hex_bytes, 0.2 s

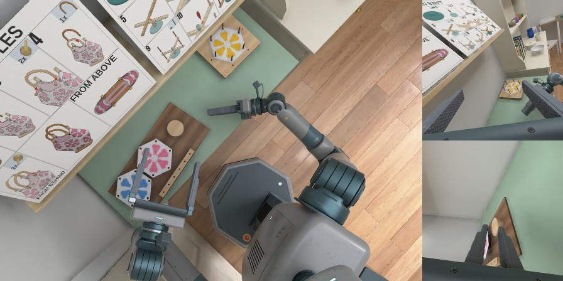R -8 1104 169, -96 28 -8, 28 96 5, 23. L -110 723 -17, 18 29 94, 92 27 -27, 128. Camera 1201, -1 100 5, 100 1 0

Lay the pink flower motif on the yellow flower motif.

62977F98678770B7A3D27800800800800800800000
